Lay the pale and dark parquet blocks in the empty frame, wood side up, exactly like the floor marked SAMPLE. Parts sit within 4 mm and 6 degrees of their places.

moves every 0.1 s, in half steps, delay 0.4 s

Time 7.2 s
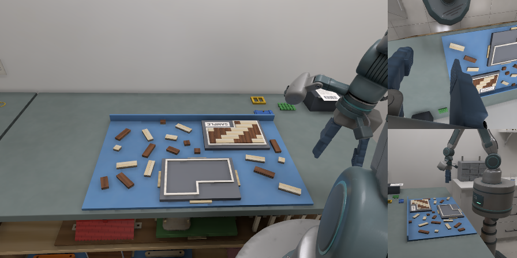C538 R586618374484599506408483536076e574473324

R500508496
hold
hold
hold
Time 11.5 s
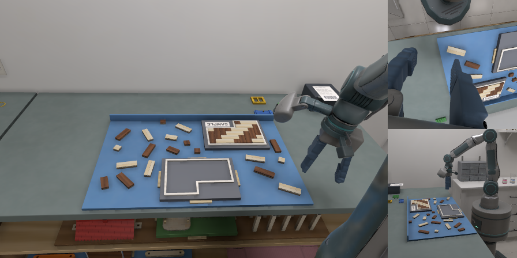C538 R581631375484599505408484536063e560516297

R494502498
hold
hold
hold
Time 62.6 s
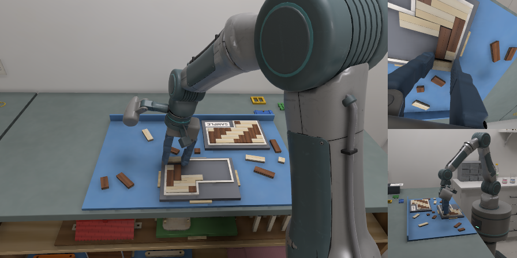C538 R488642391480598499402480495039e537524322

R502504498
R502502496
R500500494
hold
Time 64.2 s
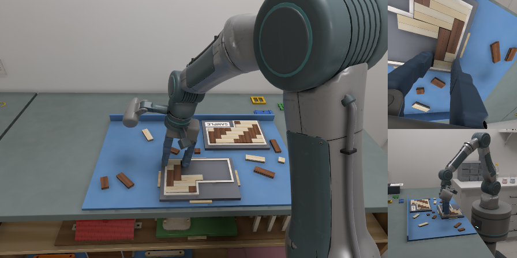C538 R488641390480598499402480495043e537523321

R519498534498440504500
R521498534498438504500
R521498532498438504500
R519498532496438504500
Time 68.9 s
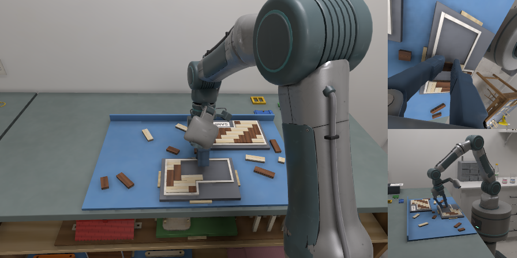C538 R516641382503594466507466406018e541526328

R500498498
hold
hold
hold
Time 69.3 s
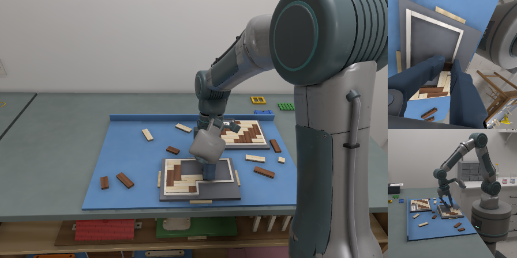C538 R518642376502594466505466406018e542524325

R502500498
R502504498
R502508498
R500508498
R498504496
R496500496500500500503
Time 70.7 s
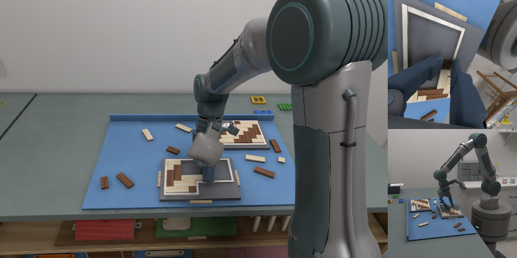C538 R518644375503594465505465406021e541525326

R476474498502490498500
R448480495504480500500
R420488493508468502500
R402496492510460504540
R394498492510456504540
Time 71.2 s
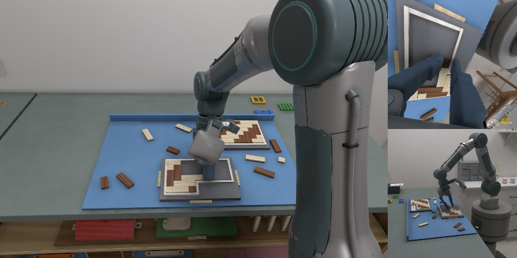C538 R517641375504594466506465406021e541524325

R392498492510456504540
R392496492510456506540
R394498492508456508526
R406504492506462508500
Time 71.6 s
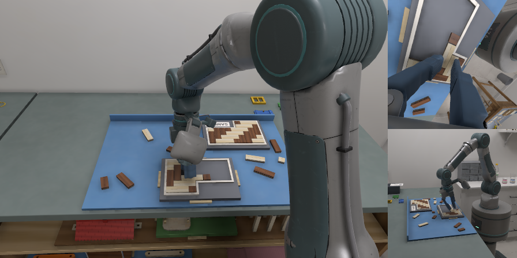C538 R499639374510596473530471409021e532525323

R424510495506468508500
R448514497504478506500
R468514497502486504500
R486508498
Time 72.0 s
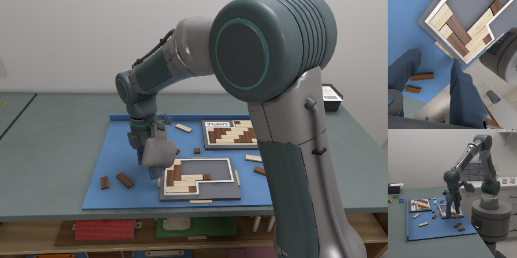C538 R478639373514597482556477420063e524528322

hold
hold
hold
R502506500
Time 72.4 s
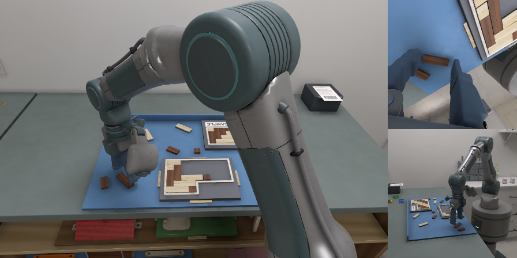C538 R465643372514598488571481432063e516531323

R502516500502500500500
R502520498
R502516498
R502510500
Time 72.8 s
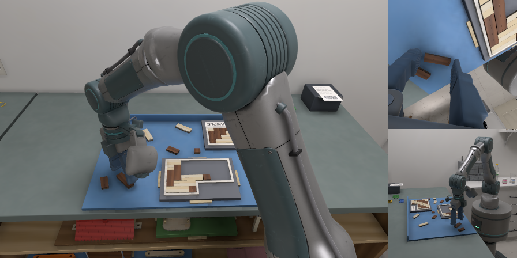C538 R465643372513598488570482431063e516531323

R502506500
hold
hold
R502496498500500500494
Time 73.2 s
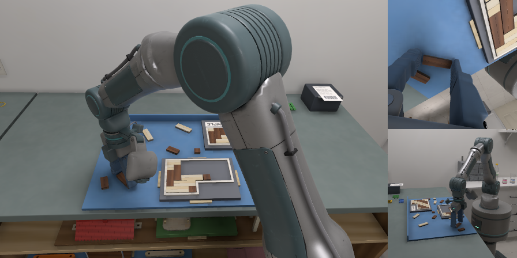C538 R465647372514598488571482431063e515532324

hold
hold
hold
hold
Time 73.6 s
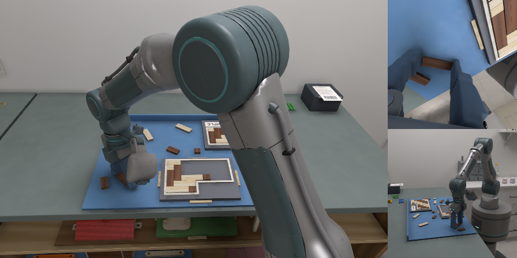C538 R465648372513598488570482431063e515532324

hold
R502486500
R506474500
R526464504500512500500
R548462509500528500500
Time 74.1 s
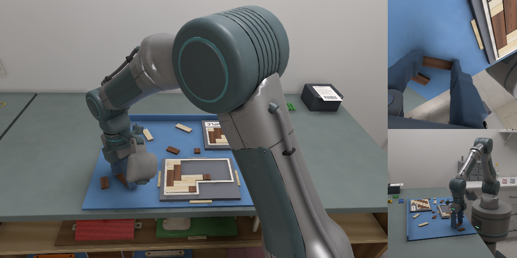C538 R465648372514598488570482431060e515532324

R574470515500542502500
R592484518500552502500
R600492520500556500500
R598496520500556498500
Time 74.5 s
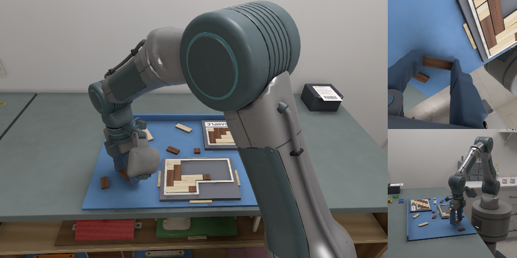C538 R470642373512598487563482425060e520529323

R588500517500550498500
R574504515500540500500
R552506509500528500500
R532506507500518500500
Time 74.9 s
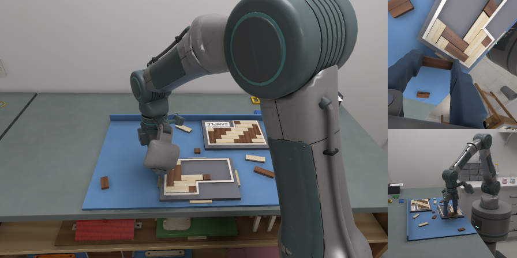C538 R490640378506598483529483406060e532525321

R516502502500508498500
hold
hold
hold
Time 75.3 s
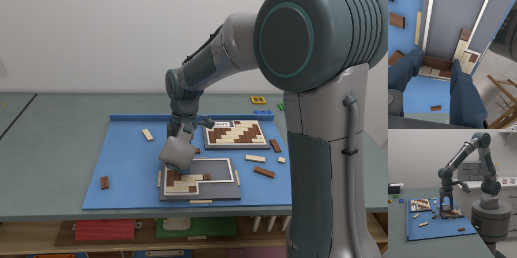C538 R501641380501598482506482402060e537524321

R502500498
R502504498
R502506498
R502504498
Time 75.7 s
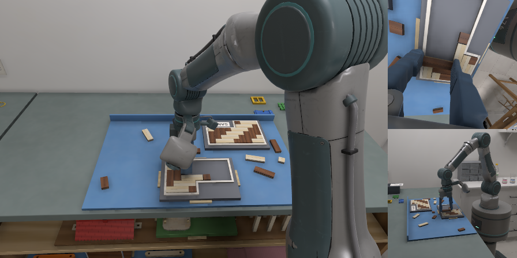C538 R502641380502598482505482402060e537524322

R500502498
R498500496
hold
R500498498500502500504
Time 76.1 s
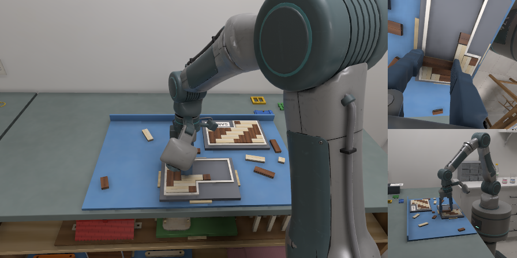C538 R502643380502598482505482402060e537524322

hold
hold
R500498498
hold
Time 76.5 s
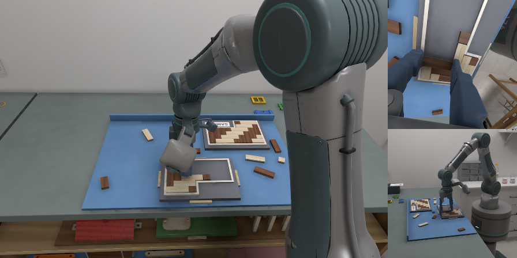C538 R502643380502598482505482402060e537524322

hold
R502498498
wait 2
R502486498
R498476502500498500500
R486476518500492500500
R471486538500486500500
R453494561500482500500
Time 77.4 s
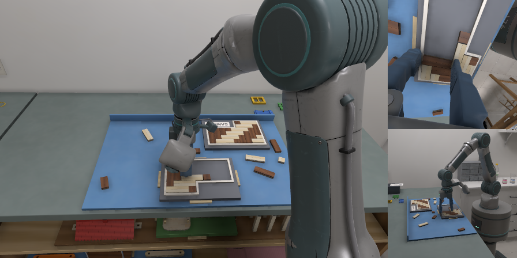C538 R502643380502598482504482402064e537524322

R441498577500476500500
R435500583500474500500
R435500583502474502500
R437498583502474502500
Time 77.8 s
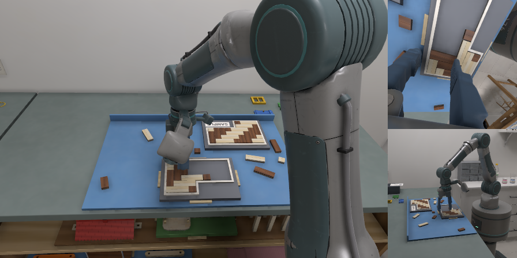C538 R499639384503598482510482402064e535525324

R439498581502474500500
R445504573502476500500
R453510561502480502500
R467514543502488502500
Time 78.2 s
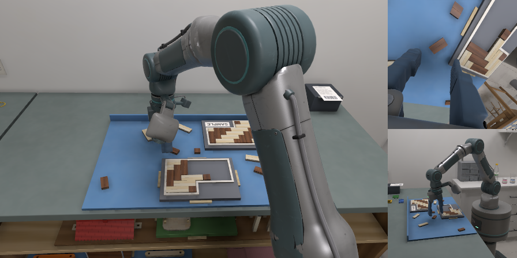C538 R483639404506598483530482406064e523539341

R482514526502492500500
R492508510
R498500502
hold
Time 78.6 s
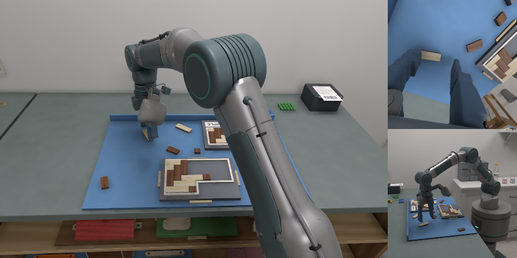C538 R472641419509598484545482413064e515552352

hold
R504506498500500502500
R504516498
R502518498
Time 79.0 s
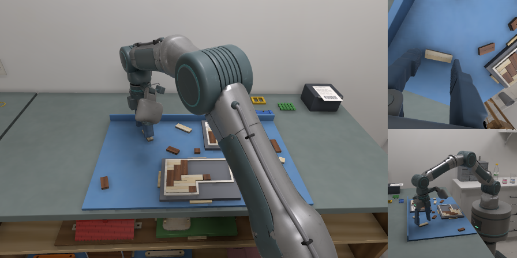C538 R470643421510598485547482414064e513554353

R502516500
R502510498
R502506498
hold
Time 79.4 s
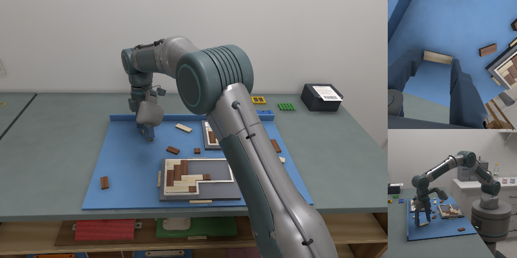C538 R470646421509598485547482414064e513554354

hold
R502496498500500500494
hold
hold
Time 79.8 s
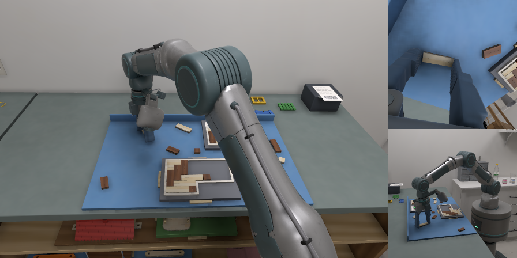C538 R470648421509598485547482414064e513555354

hold
hold
hold
R502486500
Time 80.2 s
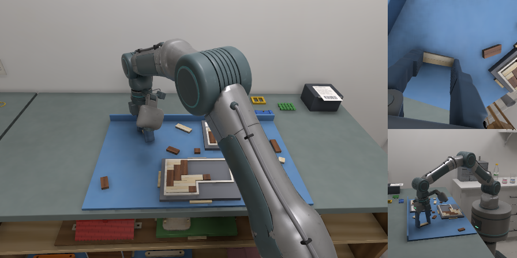C538 R470648421509598485547482414060e513555354

R504474498500502500500
R512462488500514500500
R520462478500530500500
R529470470500546502500
R535484465500558502500
R539492459500562500500
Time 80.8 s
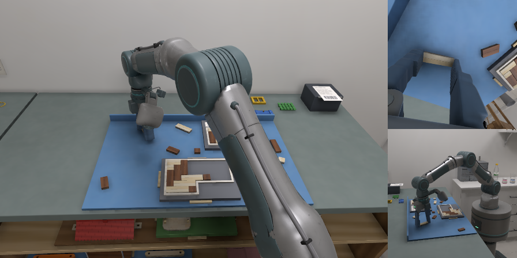C538 R470646421509598484547482413060e513554353

R539496457500562500500
R539496459500562500500
R539496461500564500500
R539498461498564500500
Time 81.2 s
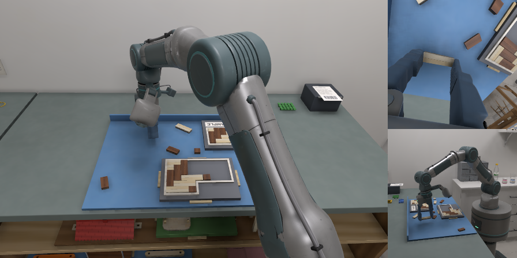C538 R476640414502598483511483402060e521543346

R537498459498562502500
R539496459500562500500
R537496459500562500500
R537498459500562500500
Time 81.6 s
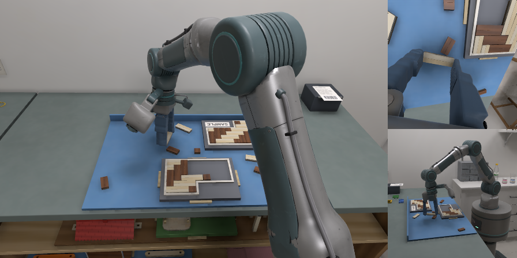C538 R483640407496599484471483406060e527536340

R537498459500562500500
R539496459500562500500
R537498461500562500500
R533500465500554500500
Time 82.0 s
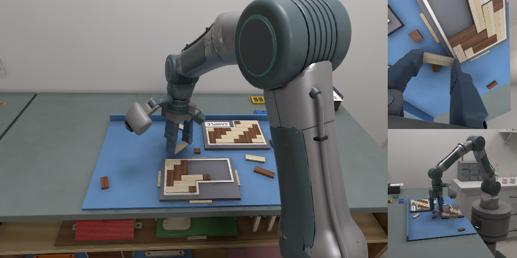C538 R492640397487598488427483434060e536527329

R527504470500544500500
R520506478500532498500
R512506486500520498500
R506502492500510500500
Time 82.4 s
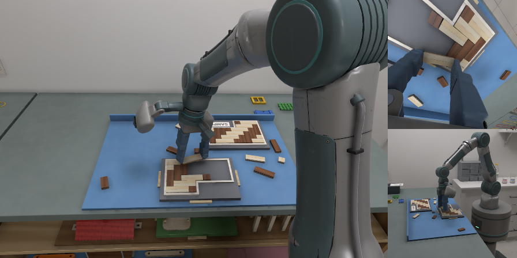C538 R499640390484598494407483469060e541523320

hold
hold
hold
R500502498500498500500
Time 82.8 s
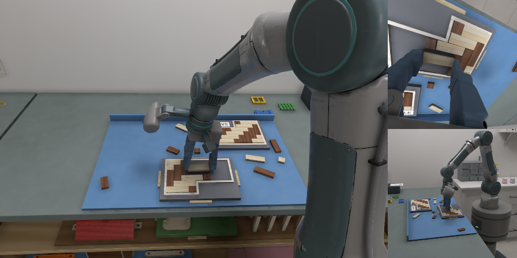C538 R503642385483599499402483495060e544520315

R502504498
R502504498
R502504498
R498502496
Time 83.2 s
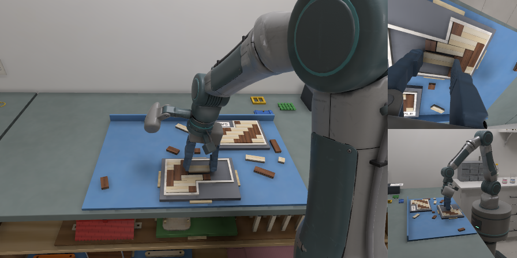C538 R503642385483599499402483495060e544520315

R496500492
hold
hold
hold
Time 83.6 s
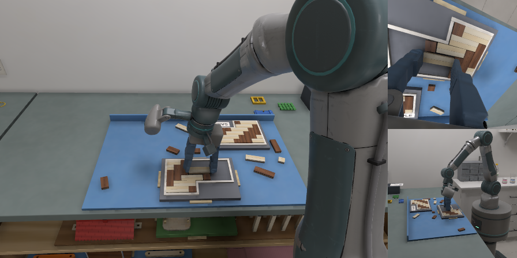C538 R503643385483599499402483495060e544521316

R500496498500500500504
hold
hold
hold
hold
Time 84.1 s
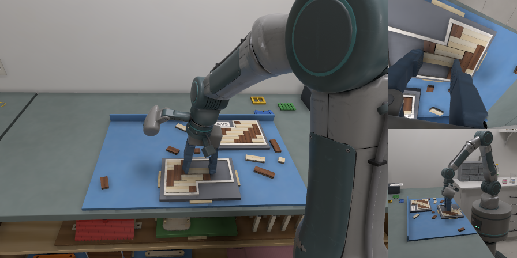C538 R503643384483599499402483495060e543520315

hold
R502488498
R500476498500498500480
R486478496500486500500
R468488489500470500500
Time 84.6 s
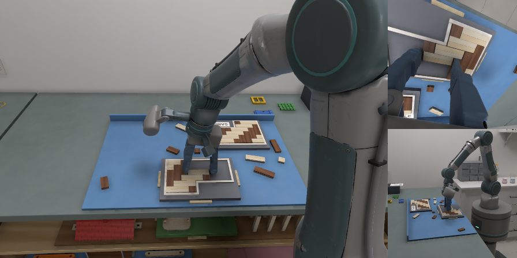C538 R503643384483599499402483495064e544520315

R448496485500452502500
R438498483498440502500
R432498483500434502500
R432498481500434502500
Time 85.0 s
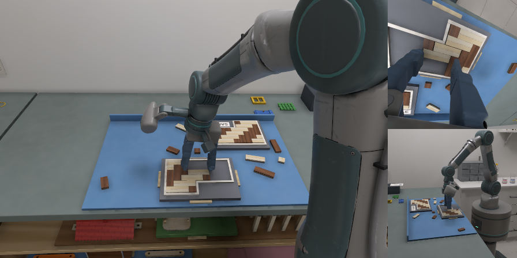C538 R500639383483599497403483484043e543520314

R432496479498434502500
R434498481498434502500
R434498481498436502500
R432498481498436502500
